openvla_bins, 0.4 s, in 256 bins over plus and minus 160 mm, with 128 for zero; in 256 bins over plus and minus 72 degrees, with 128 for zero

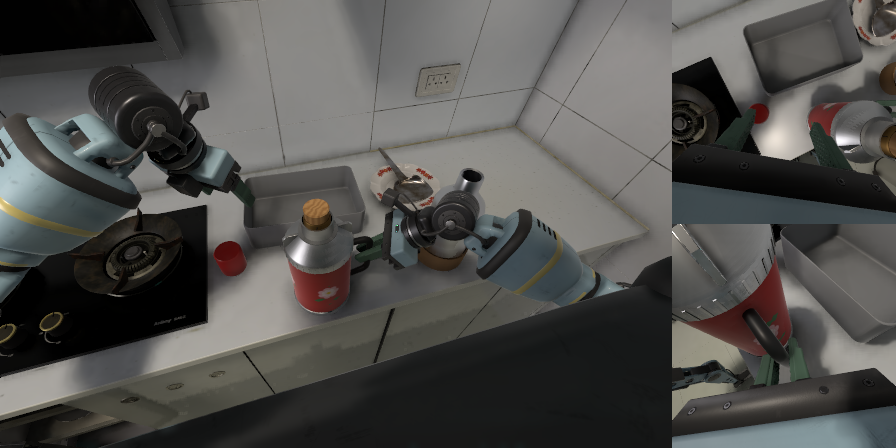R 56 61 620, -70 37 62, 18 -75 64, 14. L -192 -54 518, 14 35 93, 93 27 -24, 76. Base. Head -16 49. Camera 610, 0 -65 -76

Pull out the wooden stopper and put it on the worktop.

128 128 128 128 128 128 0 165 109 80 139 131 125 177 128 128 128 128 128
